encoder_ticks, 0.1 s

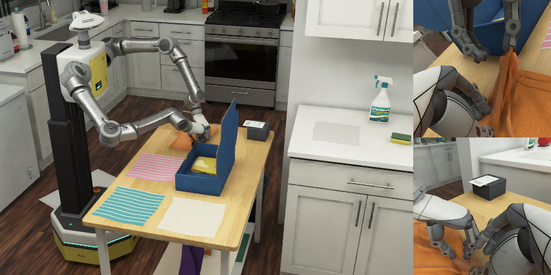R joints 44 41 -45 95 75 -49 31, 682 -84 93, -25 54 -80, 91 42 0, 27, tips 15 30 134, 24 73 135, 6 73 135, -11 74 131. L joints 104 15 -143 69 -125 -6 -84, 691 -2 20, -5 -8 -100, -79 61 -1, 16, tips 16 -35 134, 25 -67 135, 6 -67 136, -11 -67 131. Torso joints 740. Base. Camera 1223 -2333 1245, -19 87 -45, 98 21 0
2546,2517,1541,3124,2900,1492,2400,27,15,30,134,24,73,135,6,73,135,-11,74,131,3229,2213,417,2832,629,1985,1092,16,16,-35,134,25,-67,135,6,-67,136,-11,-67,131,740,0,0,2048

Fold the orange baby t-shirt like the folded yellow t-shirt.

2549,2522,1549,3124,2918,1486,2398,34,14,23,135,24,74,135,6,73,135,-11,74,131,3219,2208,414,2825,626,1987,1091,23,15,-31,135,25,-69,136,7,-71,138,-11,-68,131,739,0,0,2048
